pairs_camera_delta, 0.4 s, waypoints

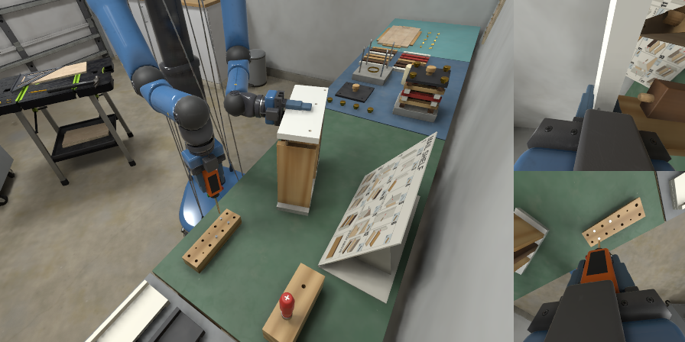R -127 31 746, 7 71 70, -81 45 -38, 46. L 148 -176 793, 96 16 -21, 4 72 70, 22. Base. Camera 1557, -7 -71 -70

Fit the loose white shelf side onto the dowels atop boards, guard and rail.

R: position x=+0 y=-1 z=+0 grip=-9 | L: position x=-3 y=+6 z=+0 rotation rx=+0.3 ry=+2.1 rz=-0.2 grip=-22 | base forward=+0 left=+0 turn_left=+0.0
